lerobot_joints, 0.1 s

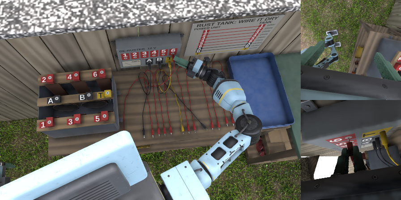R joints 96 83 -98 77 29 48 145, 566 -519 1015, 81 58 1, 1 0 -100, 12. L joints 144 71 -95 127 -68 102 -53, 356 317 1101, 0 -1 -100, 93 -36 0, 110. Torso joints 431. Base. Camera 123 -150 2075, 28 -15 -95, -45 -89 1
{"right_j1.pos": 96.4, "right_j2.pos": 82.8, "right_j3.pos": -97.5, "right_j4.pos": 76.8, "right_j5.pos": 28.9, "right_j6.pos": 48.0, "right_j7.pos": 145.3, "right_grip.pos": 10, "left_j1.pos": 144.1, "left_j2.pos": 71.1, "left_j3.pos": -95.1, "left_j4.pos": 127.3, "left_j5.pos": -67.6, "left_j6.pos": 102.1, "left_j7.pos": -53.0, "left_grip.pos": 100, "t1.pos": 431.4, "forward.pos": 0.0, "left.pos": 0.0, "turn_left.pos": 0.0}

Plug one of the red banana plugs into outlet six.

{"right_j1.pos": 96.4, "right_j2.pos": 81.8, "right_j3.pos": -97.3, "right_j4.pos": 75.1, "right_j5.pos": 28.8, "right_j6.pos": 48.2, "right_j7.pos": 145.9, "right_grip.pos": 1, "left_j1.pos": 144.0, "left_j2.pos": 70.9, "left_j3.pos": -95.2, "left_j4.pos": 127.2, "left_j5.pos": -67.6, "left_j6.pos": 102.1, "left_j7.pos": -53.0, "left_grip.pos": 100, "t1.pos": 431.5, "forward.pos": 0.0, "left.pos": 0.0, "turn_left.pos": 0.0}
